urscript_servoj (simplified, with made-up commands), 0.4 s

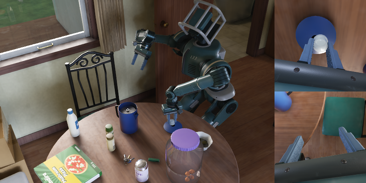R joints 88 45 -58 127 -101 99 56, 424 -128 244, 50 19 -84, 36 -93 1, 80. L joints -36 134 22 126 -71 54 134, 359 268 70, -1 0 -100, 99 -12 -1, 28. Torso joints 258. Base. Camera 956 1509 1317, -24 -76 -60, -94 34 -5
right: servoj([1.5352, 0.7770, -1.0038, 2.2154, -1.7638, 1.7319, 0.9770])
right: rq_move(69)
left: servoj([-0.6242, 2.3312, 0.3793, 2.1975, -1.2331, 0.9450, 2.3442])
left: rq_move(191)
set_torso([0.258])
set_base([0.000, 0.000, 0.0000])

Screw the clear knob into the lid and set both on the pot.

right: servoj([1.5343, 0.7773, -1.0039, 2.2158, -1.7647, 1.7311, 0.9766])
left: servoj([-0.6121, 2.3563, 0.3710, 2.2297, -1.2333, 0.9187, 2.5409])
left: rq_move(255)
